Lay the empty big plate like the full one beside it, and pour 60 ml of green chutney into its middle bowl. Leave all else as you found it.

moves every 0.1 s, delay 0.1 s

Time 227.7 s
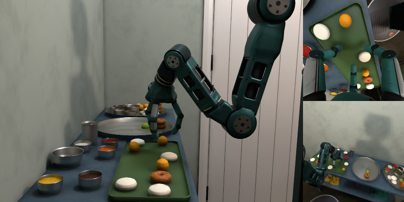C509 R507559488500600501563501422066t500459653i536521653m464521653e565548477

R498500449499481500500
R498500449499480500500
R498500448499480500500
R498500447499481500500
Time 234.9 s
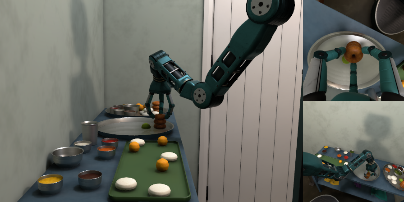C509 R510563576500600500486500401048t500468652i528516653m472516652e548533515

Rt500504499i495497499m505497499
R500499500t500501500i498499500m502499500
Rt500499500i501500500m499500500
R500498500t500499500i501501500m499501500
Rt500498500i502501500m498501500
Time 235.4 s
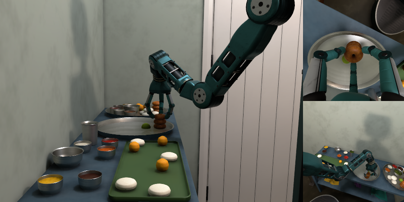C509 R510563576500600500486500401050t500467653i529517653m471517653e548533515

R499497500t500498500i502501500m498501500
R499491500t500495500i504502500m497502500
R499484498
R497481489500498500500
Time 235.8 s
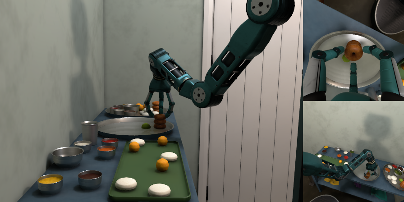C509 R510560576500600500486500401057t500463653i532519653m468518653e548533516

R494484477500496500500
R490490463500492500500
R486494451500489500500
R484498445500488500500
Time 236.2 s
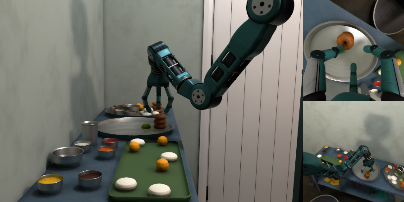C509 R506554565500600500495500400060t500462653i533519653m467519653e546533512

R484499445499487500500
R485500445499486500500
R484500445499486500500
R484501445499485500500
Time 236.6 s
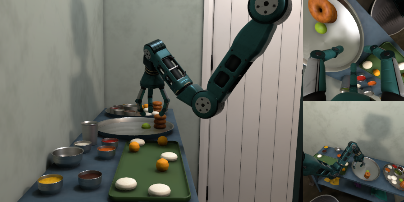C509 R500554541500600501514501401060t500462653i534519653m467519653e546538500

R484500445499484500500
R484500444500484500500
R484500445500484500500
R485502445499484500500
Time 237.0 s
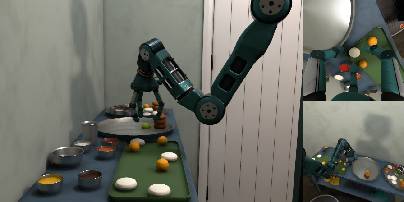C509 R493554518500600501536501407060t500462653i534519653m467519653e546541489

R485503447499484500500
R487508454499486500500
R489514465499489500500
R494517480499494500500
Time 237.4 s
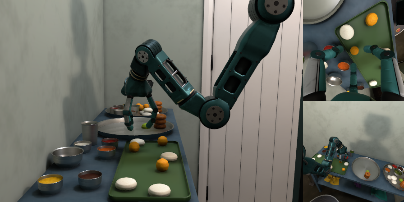C509 R487556498500600501555500416060t500462653i534519653m467519653e546542481

R498516493
R500511499
R500505500
hold
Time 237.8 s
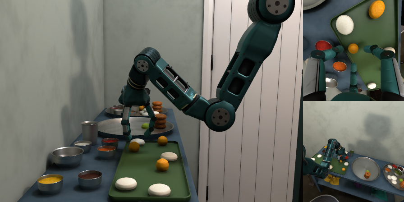C509 R486562494500600500558500418060t500462653i534519653m467519653e549543478

hold
R500506501t500503500i497498500m503498500
R500513501t500506500i495497500m505497500
R500519501i495497500
R500521500t500504499i495497499m504497499
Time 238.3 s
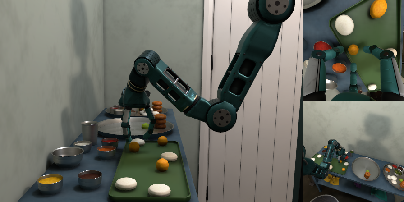C509 R486564494500600500558500418054t500465653i531518653m470518653e551544479

R501518500t500509497i488493496m511493496
R500512500t500501500i499500500m501500500
R500506501
Rm495503502
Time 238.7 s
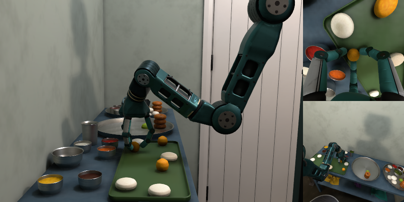C509 R486572494500600500558500418037t500472651i523513651m478513651e555545479

R500500500
hold
Rt500503500i497498500m503499500
Rt500505500i495497500m505497500
Rt500505500
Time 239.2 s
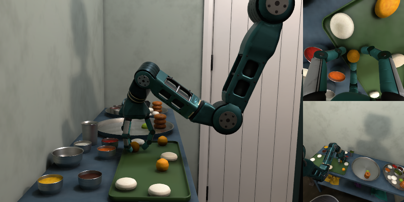C509 R486572494500600500558500418045t500469652i527515653m473515653e555545479

Rt500505500i495497500m505497500
Rt500505500i495497500m505497500
Rt500505500i495497500m505497500
Rt500502499i496498498m503498498
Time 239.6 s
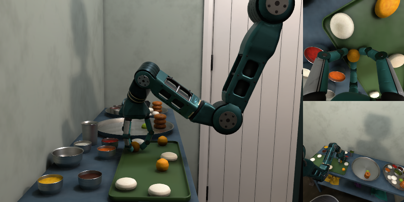C509 R486572494500600500558500418032t500476653i521512653m479512653e555545479

Rt500505497i492496496m507496496
hold
hold
R500499500
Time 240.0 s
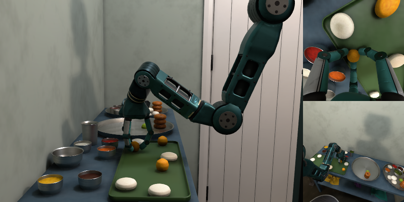C509 R486572494500600500558500418031t500476652i520512652m479512652e555545479

R500496500
R500491501
R500487506
R500484514500502500500
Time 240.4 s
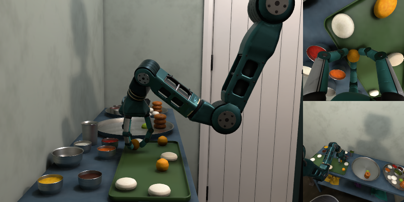C509 R486570495500600500558500418031t500476652i520512652m479512652e554545479

R500484528500504500500
R499487540500505500500
R499492550500505500500
R499494554500505500500
